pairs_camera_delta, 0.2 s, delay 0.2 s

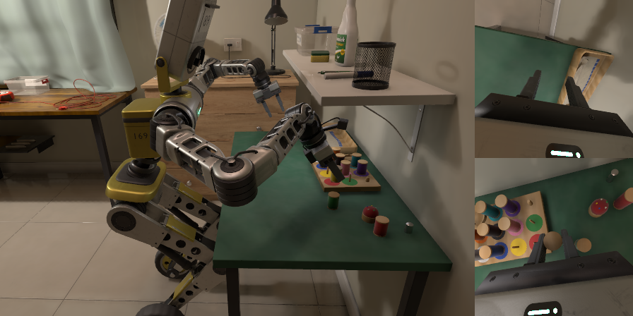R 286 44 880, 59 73 33, -1 42 -91, 29. L 169 -203 1344, 45 82 35, 89 -38 -24, 49. Base. Camera 1212, -3 -91 -42

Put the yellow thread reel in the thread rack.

R: position x=+3 y=-29 z=+62 rotation rx=+0.1 ry=-0.1 rz=+0.0 grip=-29 | L: position x=+0 y=+0 z=+0 | base forward=+0 left=+0 turn_left=+0.0
